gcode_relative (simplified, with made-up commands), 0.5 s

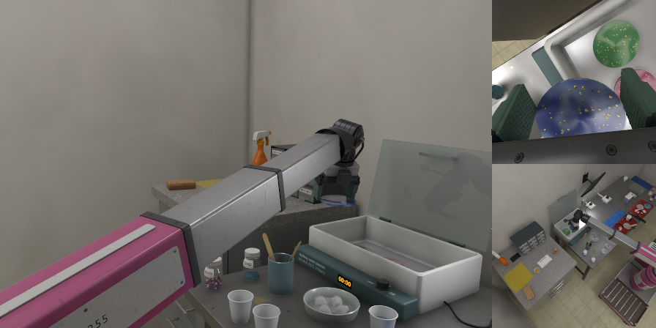R 329 -943 978, 31 -11 -94, -34 -94 0, 91. Camera -512 -153 1247, 85 -50 -17, -51 -86 1

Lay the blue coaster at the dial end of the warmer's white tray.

G91 G1 X-100.5 Y-49.3 Z-34.5 A0.1 B-0.2 C-0.5 S81.0
